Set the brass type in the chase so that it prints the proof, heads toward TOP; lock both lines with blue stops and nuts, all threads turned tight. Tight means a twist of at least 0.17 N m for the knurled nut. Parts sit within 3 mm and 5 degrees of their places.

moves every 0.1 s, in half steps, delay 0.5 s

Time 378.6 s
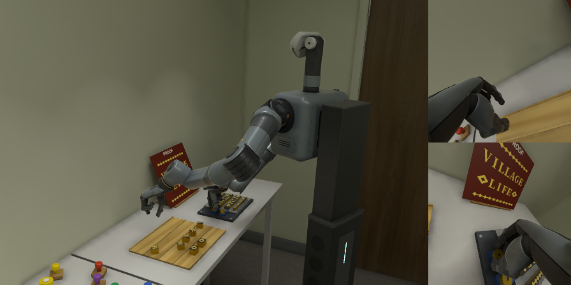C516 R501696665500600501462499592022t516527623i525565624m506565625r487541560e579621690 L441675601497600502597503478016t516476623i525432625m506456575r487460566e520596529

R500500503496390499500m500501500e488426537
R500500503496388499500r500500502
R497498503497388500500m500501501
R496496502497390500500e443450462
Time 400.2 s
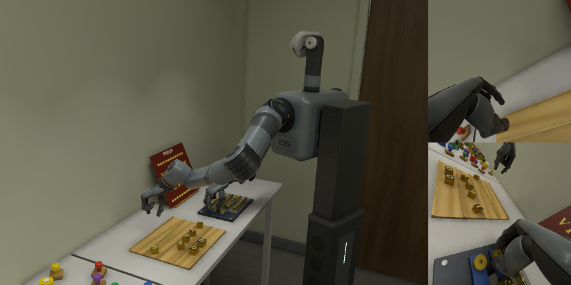C516 R502697665498600498404498473013t517531623i525561624m506561624r487540561e584599719 L441674601497600501597503478016t516476623i525432625m506456575r487460566e520596529

R499498502498538499500t505531487r500501498
R499498502498538499500
R499498502500536500500
R500498503500524500500t510532487r500501500
hold
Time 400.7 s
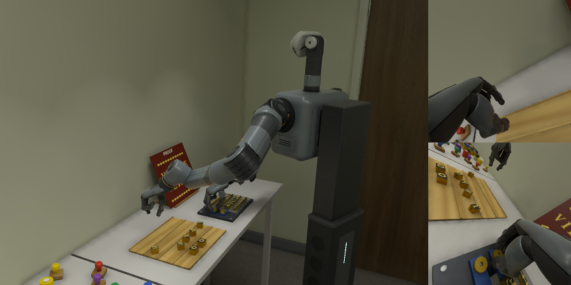C516 R502697665498600498401498483013t515531623i525560624m506561624r487541558e585601719 L441674601497600501597503478016t516476623i525432625m506456575r487460566e520596529

hold
R500498503500516500500t512532487i499487495m500484492e494502495
R500498503500528500500
R500498503500520500500
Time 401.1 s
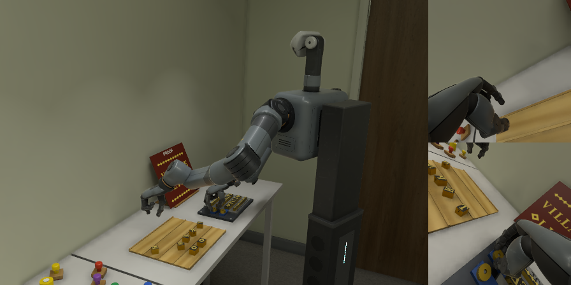C516 R502697664498600498401498510013t511531623i525558624m506562624r487542556e586606716 L441674601497600502597503478016t516476623i525432625m506456575r487460566e520596529

Rt513532486
hold
hold
Rt507517495i499493497m500492496
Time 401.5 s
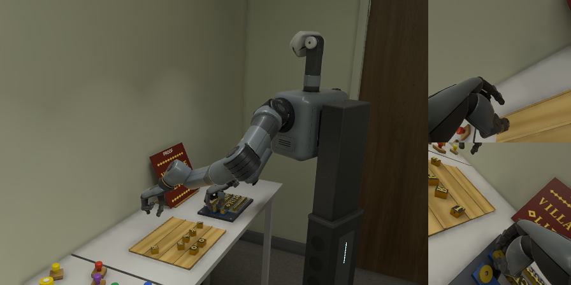C516 R502697664498600498402499518013t511531623i525559624m506562624r486543557e586607716 L441675601497600502597503478016t516476623i525432625m506456575r487460566e520596529

Rt499500500i500499500m500500501
Rt499499500i500501500m500501500
Rt500499500i500501500m500501500
Rt501499499i500502499m500502499
